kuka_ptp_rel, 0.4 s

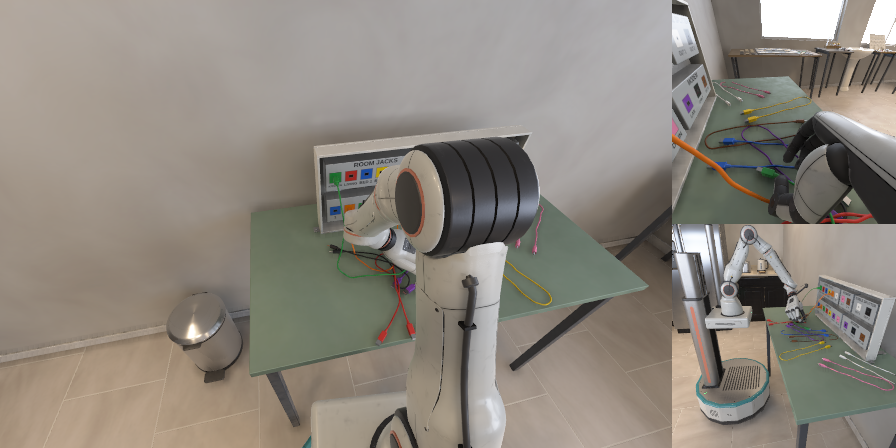R joints -5 20 124 -81 65 161, 565 -149 53, 46 -24 -85, -44 -90 1, 12, tips 24 43 154, 24 91 157, 9 62 105, -14 57 94, -30 55 85. Torso joints 461. Base. Camera 23 148 731, 71 -7 -70, -10 -100 0

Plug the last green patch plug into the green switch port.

PTP_REL {A1 2.92, A2 3.02, A3 -0.97, A4 -3.52, A5 -5.27, A6 2.59}
